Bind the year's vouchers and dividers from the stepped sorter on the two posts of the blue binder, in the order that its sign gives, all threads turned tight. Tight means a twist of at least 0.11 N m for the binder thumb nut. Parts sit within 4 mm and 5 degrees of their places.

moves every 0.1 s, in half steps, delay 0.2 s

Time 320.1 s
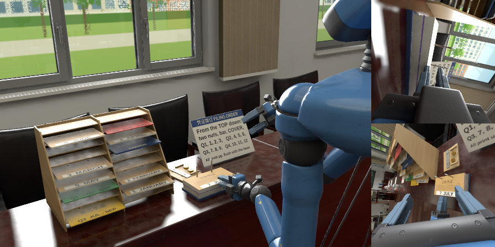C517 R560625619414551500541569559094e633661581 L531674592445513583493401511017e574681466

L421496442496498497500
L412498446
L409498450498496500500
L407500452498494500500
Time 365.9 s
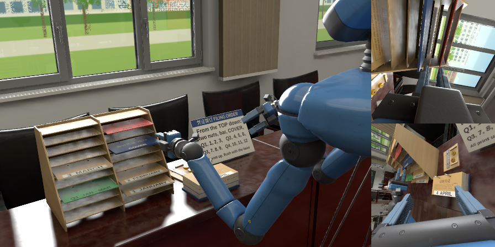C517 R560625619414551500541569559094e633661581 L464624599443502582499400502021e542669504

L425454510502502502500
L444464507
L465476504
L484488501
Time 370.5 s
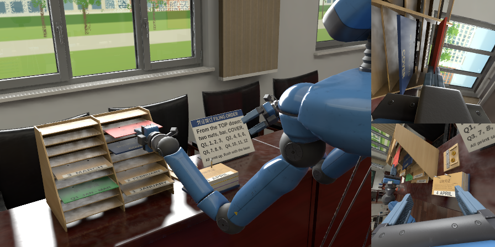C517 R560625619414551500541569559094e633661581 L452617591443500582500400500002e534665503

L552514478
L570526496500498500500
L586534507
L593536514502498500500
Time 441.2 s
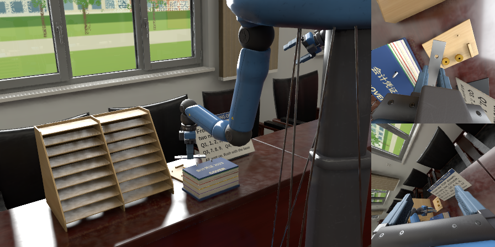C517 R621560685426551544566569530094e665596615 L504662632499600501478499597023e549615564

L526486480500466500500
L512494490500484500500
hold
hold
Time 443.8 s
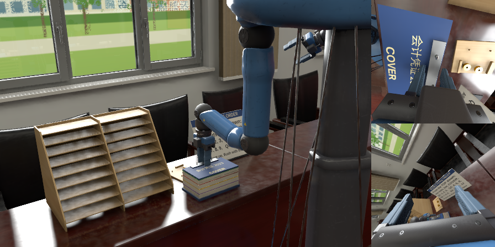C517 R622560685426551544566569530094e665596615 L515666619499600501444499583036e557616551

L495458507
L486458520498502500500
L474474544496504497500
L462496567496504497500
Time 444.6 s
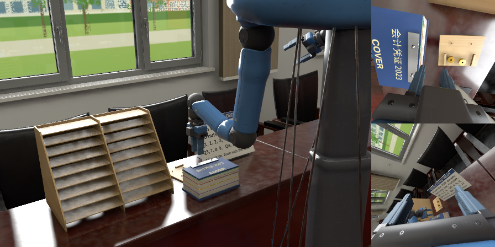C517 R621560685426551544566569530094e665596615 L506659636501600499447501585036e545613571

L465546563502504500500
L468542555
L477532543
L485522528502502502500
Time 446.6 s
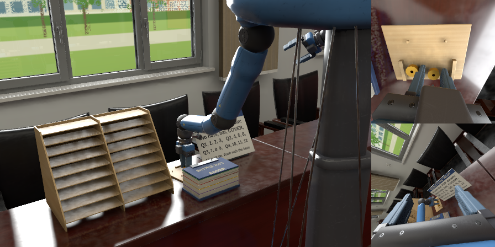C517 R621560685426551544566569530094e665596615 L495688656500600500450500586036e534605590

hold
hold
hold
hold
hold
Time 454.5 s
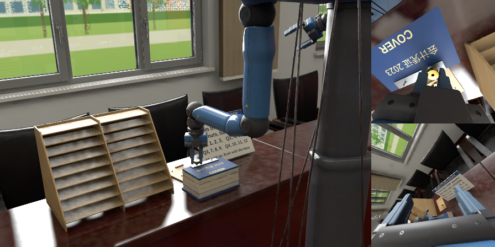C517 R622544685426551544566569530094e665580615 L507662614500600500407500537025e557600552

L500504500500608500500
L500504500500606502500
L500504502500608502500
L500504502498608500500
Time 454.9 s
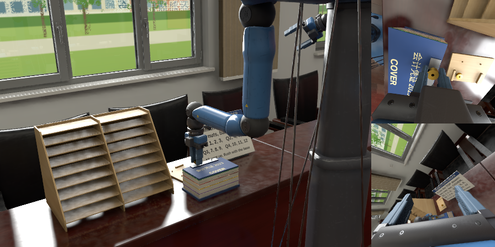C517 R622544685426551544566569530094e665580615 L507662614500600500454500589025e557600552

L500504500498608500500
L500504500500608500500
L500504500500606500500
L500504500500606500500
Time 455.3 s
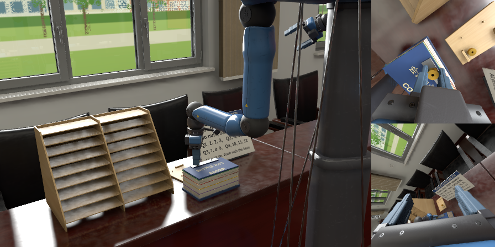C517 R622544685426551544566569530094e665580615 L507662614499600500534500594025e557600552

L500504500498608500500
L500504500498608500500
L500504500500608500500
L500504500500606500500
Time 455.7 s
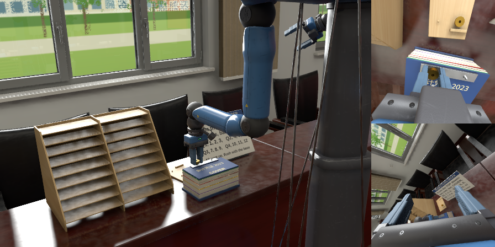C517 R622544685426551544566569530094e665580615 L507662614500600500595500531025e557600552

L500504500500606500500
L500504500500608500500
L500504500500608500500
L500504500500608500500
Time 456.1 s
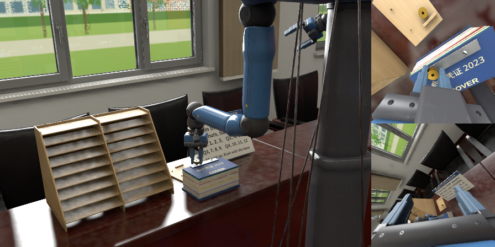C517 R622544685426551544566569530094e665580615 L507662614500600501592500461025e557600552

L500504500500608502500
L500504500500606502500
L500504500498606500500
L500504500498608500500
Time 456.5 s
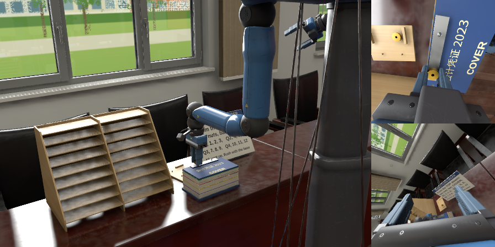C517 R622544685426551544566569530094e665580615 L507663614499600501534501406025e557600551

L500504500500608500500
L500504500500600500500
L500504500500562500500
L500504500500522500500
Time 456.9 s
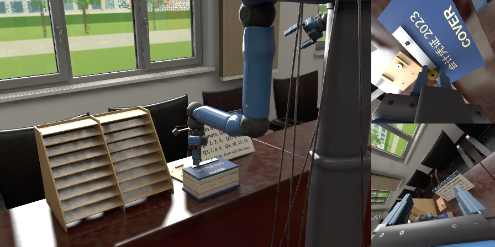C517 R622544685426551544566569530094e665580615 L507663614500600500449500414025e557600552

hold
hold
L500504500500500500510
L500504500500500500508
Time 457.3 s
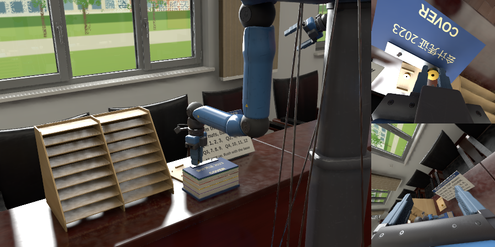C517 R622544685426551544566569530094e665580615 L507663614499600500441500419025e557600551

hold
hold
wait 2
L500498500500476500500
L500498500500432500500
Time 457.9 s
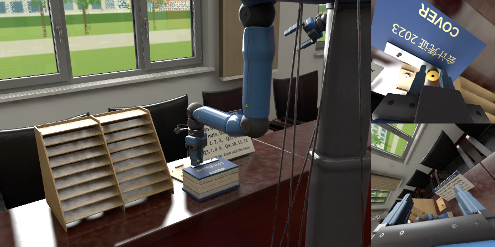C517 R621544685426551544566569530094e665580615 L507663614500600500441500420033e557600551

L500498500500404500500
L500500500500396500500
L500500500502392500500
L500500500502392500500
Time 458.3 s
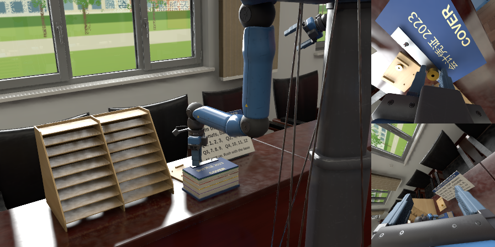C517 R622544685426551544566569530094e665580615 L507663614500600500491500400033e557600552

L500498500500394500500
L500498500500394500500
L500500500500394500500
L500500500500394500500
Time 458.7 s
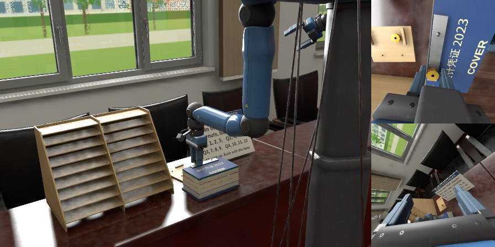C517 R621544685426551544566569530094e665580615 L507663614500600500567500426033e557600552

L500500500500392500500
L498500500500392500500
L498498500502394500500
L500498500502394500500
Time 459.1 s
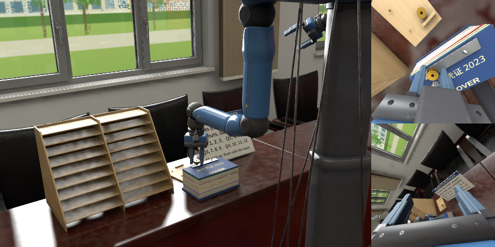C517 R621544685426551544566569530094e665580615 L507663614500600500600500499033e557600552

L500500500500394500500
L500500500500394500500
L500500500500394500500
L500500498502392500500
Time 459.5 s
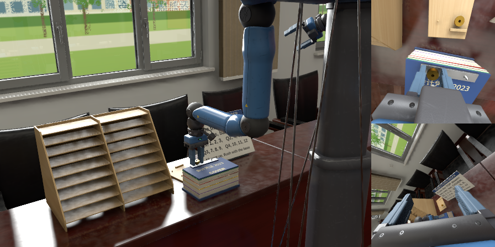C517 R621544685426551544566569530094e665580615 L507663614499600500569500572033e557600552

L500498498502392500500
L500498498500394498500
L500500500500394500500
L500500500500392500500
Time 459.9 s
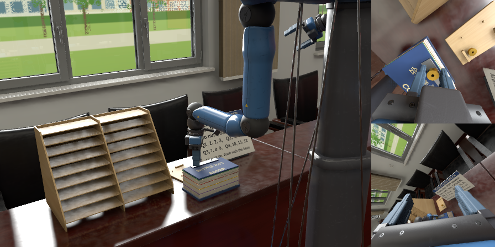C517 R621544685426551544566569530094e665580615 L507663614500600500494500600033e557600552

L500500500502392500500
L500500500502394500500
L500498498500394500500
L500498498500394500500
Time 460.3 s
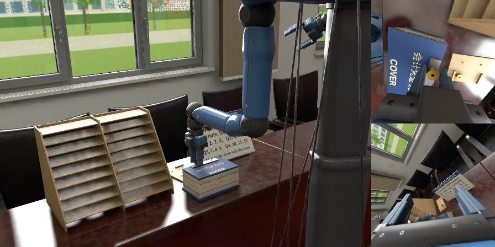C517 R621544685426551544566569530094e665580615 L507663614500600500423499563033e557600551

L500500500500394500500
L500500500500392500500
L500498500500418500500
L500498500500462500500
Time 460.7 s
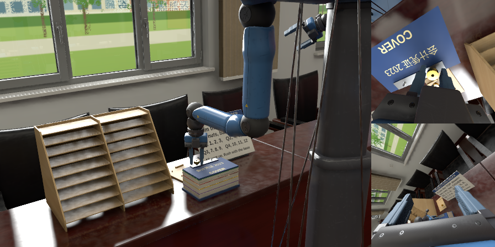C517 R621544685426551544566569530094e665580615 L507663614500600500403500476033e557600552

L500500500500490500488
hold
hold
hold
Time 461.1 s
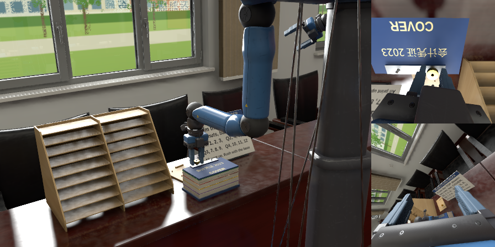C517 R621544685426551544566569530094e665580615 L507663614500600500408500460033e557600552

hold
hold
hold
L500500500500500500494
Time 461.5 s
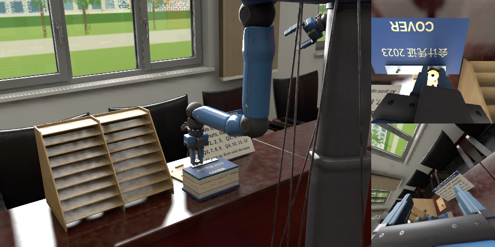C517 R622544685426551544566569530094e665580615 L507663614500600500408500460025e557600552

L500500500500524500500
L500500500500568500500
L500500500500598500500
L498500500500606500500
L498500500500606500500
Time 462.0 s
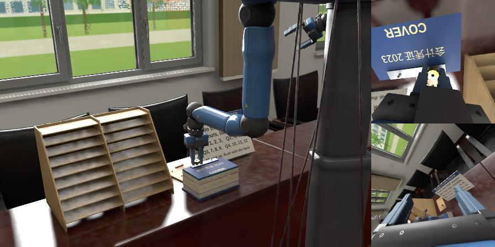C517 R621544685426551544566569530094e665580615 L507663614500600500400500504025e557600552

L498500500500606500500
L498500500500606500500
L500500500500608500500
L500500500500608500500
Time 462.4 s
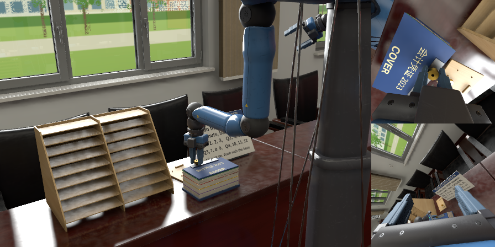C517 R622544685426551544566569530094e665580615 L507663614500600500427500568025e557600552

L500500500500608500500
L500500500500606500500
L500500500500606500500
L500500500500608500500
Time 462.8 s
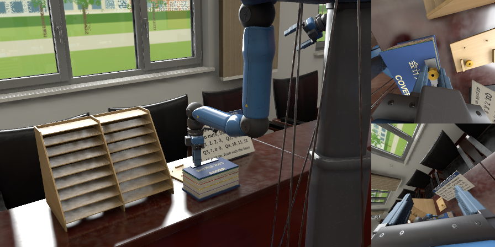C517 R621544685426551544566569530094e665580615 L507663614500600500501500600025e557600552

L500500502500608500500
L500500502500606500500
L500500500500606502500
L500500500500608502500
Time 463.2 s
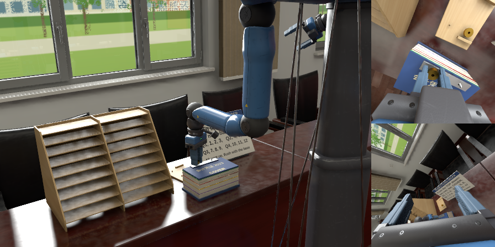C517 R621544685426551544566569530094e665580615 L507663614500600500580500560025e557600552

L500500500500608500500
L500500500498606500500
L500500500500606502500
L500500500500608500500
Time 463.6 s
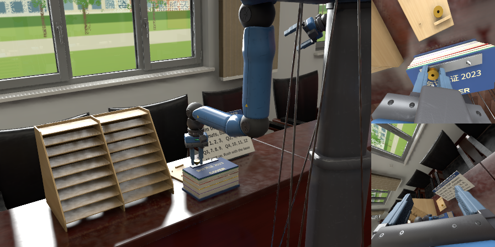C517 R621544685426551544566569530094e665580615 L507663614500600500600500491025e557600552

L500500500500608500500
L500500500500606500500
L500500500500606500500
L500500500500606500500
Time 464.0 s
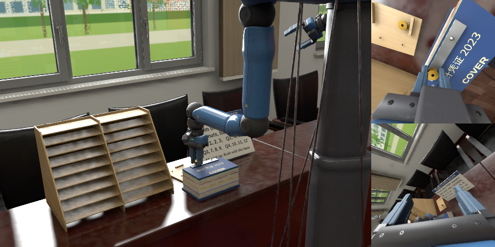C517 R621544685426551544566569530094e665580615 L507663614500600500561500421025e557600552

L500500500500606500500
L500500500500608500500
L500500500500608500500
L500500500500582500500
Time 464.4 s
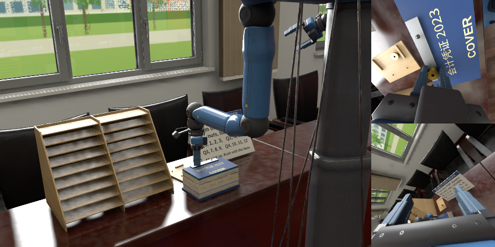C517 R621544685426551544566569530094e665580615 L507663614500600500484500401025e557600552

L500500500500538502500
hold
hold
L500500500500500500510
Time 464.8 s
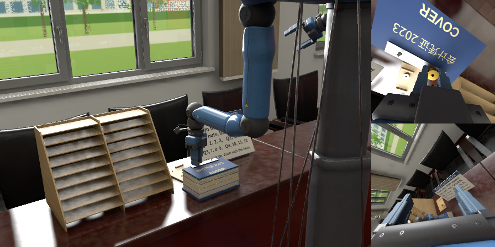C517 R621544685426551544566569530094e665580615 L507663614500600500440500420025e557600551

L500500500500500500508
hold
hold
L500500500500492500500
L500498500500454500500
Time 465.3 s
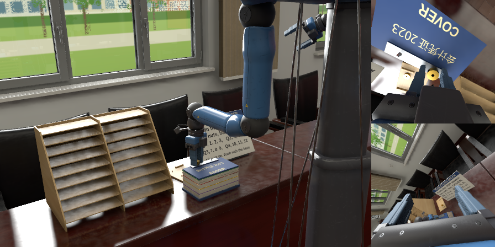C517 R621544685426551544566569530094e665580615 L507663614500600500440500420033e557600551

L500498500500414500500
L500500500500398500500
L500500500500394500500
L500500500500392500500
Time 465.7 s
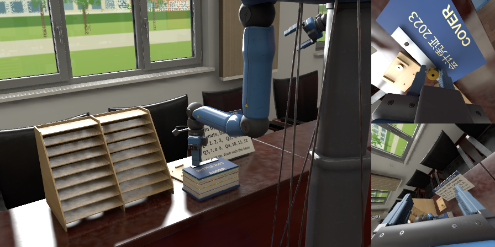C517 R621544685426551544566569530094e665580615 L507663614500600500491500400033e557600552

L500500500500394500500
L500498500500394500500
L500498500502392500500
L500500500502394500500
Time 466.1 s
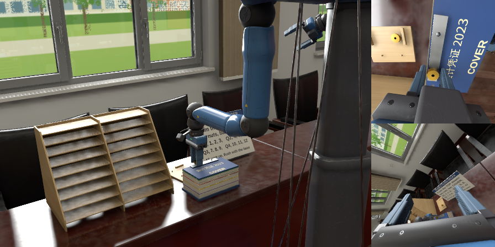C517 R621544685426551544566569530094e665580615 L507663614500600500567500426033e557600552

L500500500500394500500
L500500500500392500500
L500500500500394500500
L498500500500394500500
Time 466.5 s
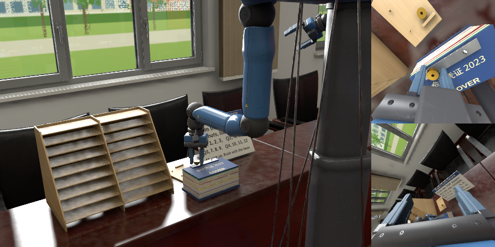C517 R621544685426551544566569530094e665580615 L507663614499600500600501499033e557600552

L498498500500394500500
L500498498502392500500
L500500498502392500500
L500500500500394500500
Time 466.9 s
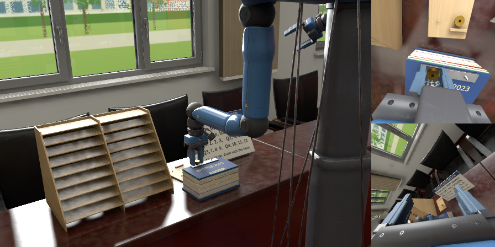C517 R621544685426551544566569530094e665580615 L507663614499600500569500572033e557600552

L500500500500394500500
L500500500502394500500
L500500498502392500500
L500498498500392498500
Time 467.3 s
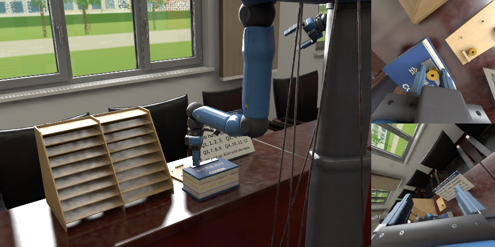C517 R621544685426551544566569530094e665580615 L507663614499600500494500600033e557600552

L500498500500394498500
L500500500500394500500
L500500500500394500500
L500500500500394500500
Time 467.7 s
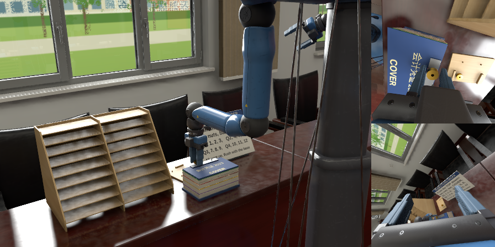C517 R621544685426551544566569530094e665580615 L507663614500600500423500564033e557600552

L500500500500392500500
L502500498500392502500
L502498498500400502500
L500498500502440500500
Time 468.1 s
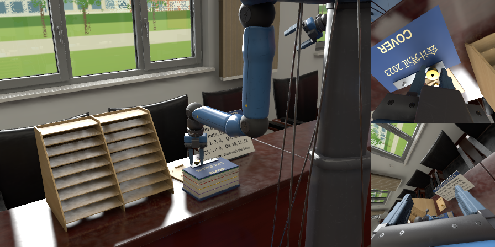C517 R621544685426551544566569530094e665580615 L507663614500600500401500486033e557600552

L500500500502480500488
L500500500
hold
hold
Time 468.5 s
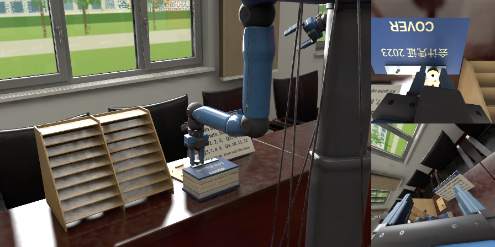C517 R621544685426551544566569530094e665580615 L507663614500600501408500460033e557600551

hold
hold
L500500500500508500500
L500500500500546500496
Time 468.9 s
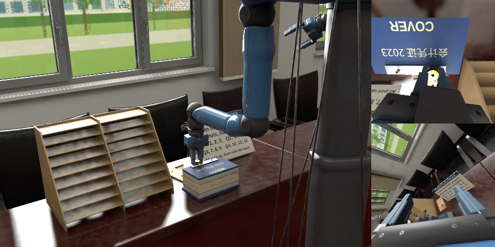C517 R621544685426551544566569530094e665580615 L507663614500600501408500460024e557600551

L500500500498586500500
L500500500498604500500
L498500500500606500500
L498500500500606500500
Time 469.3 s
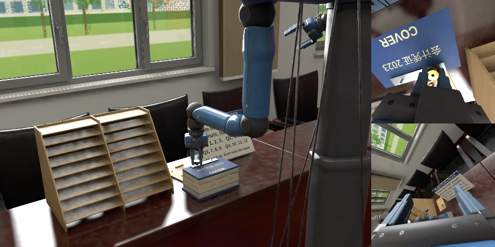C517 R621544685426551544566569530094e665580615 L507663614500600500401500514024e557600552

L498500500500606500500
L500500500500608500500
L500500500500608500500
L500500500500606500500
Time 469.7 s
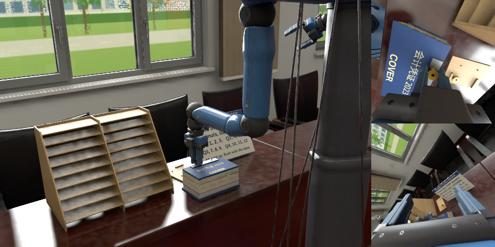C517 R622544685426551544566569530094e665580615 L507663614500600500443500582024e557600552

L500500500500606500500
L500500500498608500500
L500500500500608502500
L500500502500606500500
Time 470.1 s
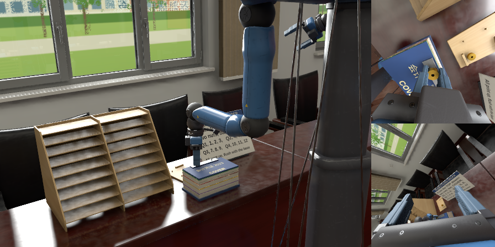C517 R622544685426551544566569530094e665580615 L507663614500600500532500595024e557600552

L500500502498606500500
L500500500500606500500
L500500500500606500500
L500500500500608500500
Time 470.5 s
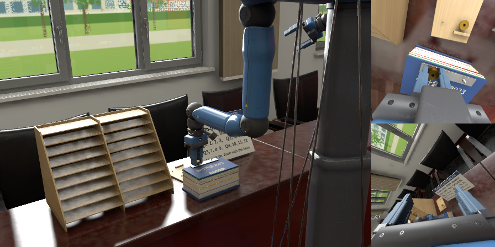C517 R621544685426551544566569530094e665580615 L507663614500600500591500542024e557600552

L500500500500608500500
L500500500500606502500
L500500500500606500500
L500500500500608500500
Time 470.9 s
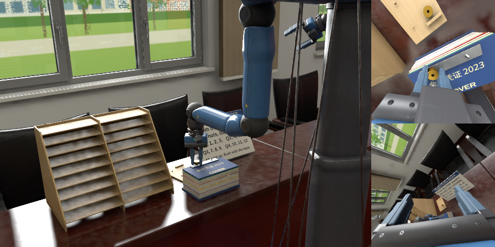C517 R621544685426551544566569530094e665580615 L507663614500600500596500472024e557600552

L500500500500608500500
L500500500500608500500
L500500500500606500500
L500500500500606500500
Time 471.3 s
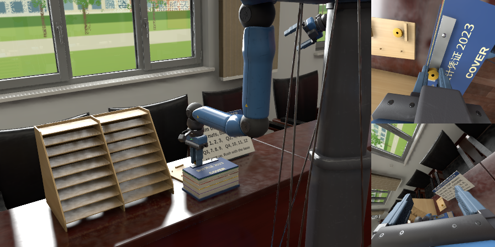C517 R621544685426551544566569530094e665580615 L507663614500600500544500410024e557600552

L500500500500606502500
L500500500500608502500
L500500500500600500500
L500500500500560500500
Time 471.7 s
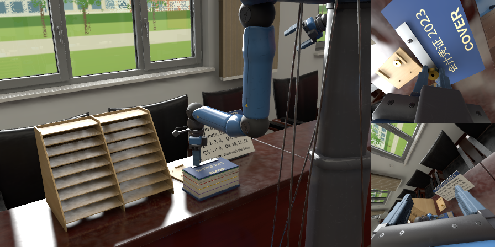C517 R621544685426551544566569530094e665580615 L507663614499600500464500407024e557600551

L500500500500520500500
hold
hold
L500500500500500500510
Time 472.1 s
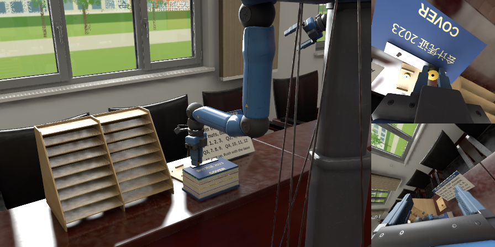C517 R621544685426551544566569530094e665580615 L507663614500600500440500420024e557600551

hold
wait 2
L500498500500492500500
L500498500500454500500
L500500500500414500500
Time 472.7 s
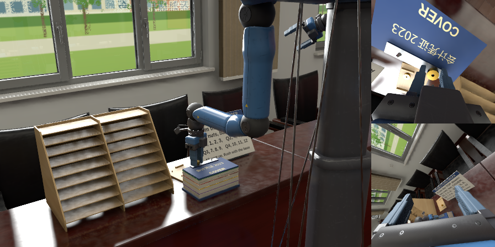C517 R621544685426551544566569530094e665580615 L507663614500600500441500419034e557600551

L500500500500398500500
L500500500500394500500
L500500500500394500500
L500500500500394500500
